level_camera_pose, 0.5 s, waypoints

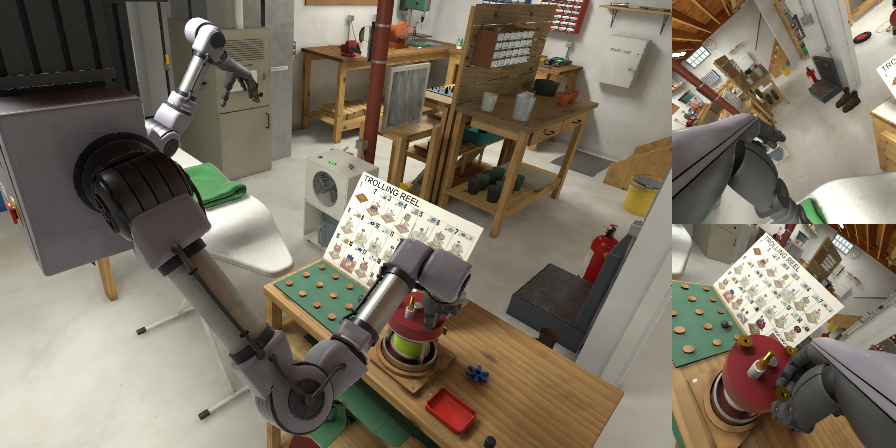R 248 644 708, 0 100 -1, 38 1 92, 16, tips 15 32 124, 22 63 125, 5 63 124, -11 41 64, -27 37 58. L -272 390 1379, 0 100 0, -73 0 -68, 96, tips 15 12 123, 26 -105 124, 5 -106 125, -16 -106 122, -40 -102 103. Base. Camera 805, 4 51 86, 100 -7 0
R562661427500600499538501592016t500500500i500500500m500500500r500500500l500500500 L432597595500600500427500432096t500500500i500500500m500500500r500500500l500500500 B500500500

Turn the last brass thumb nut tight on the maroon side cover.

R562661428499600500600501508001t500503499i500498499m500498499r500500498l500500499
